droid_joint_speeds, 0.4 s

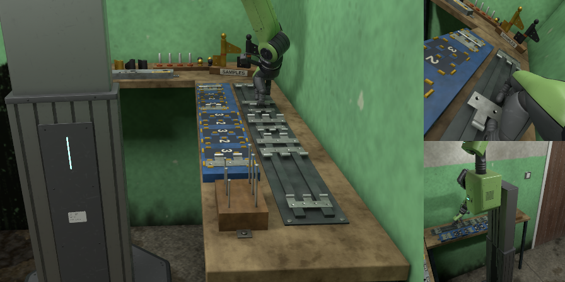R joints -51 45 52 34 52, 30 -542 5, 0 3 -100, 99 -12 -1, 21, tips 17 22 106, 17 72 108, 7 44 74, -10 40 66. Torso joints 929. Base. Camera -1244 -206 406, 92 -14 -37, -15 -99 0

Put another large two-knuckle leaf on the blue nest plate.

[0.00, 0.00, 0.00, 0.00, 0.00, 0.87, 0.000, 0.013, 0.000, 0.002, -0.021, 0.000, 0.000, 0.000, 0.000, 0.000, 0.000, 0.000, 0.000, 0.000, 0.000, 0.000]
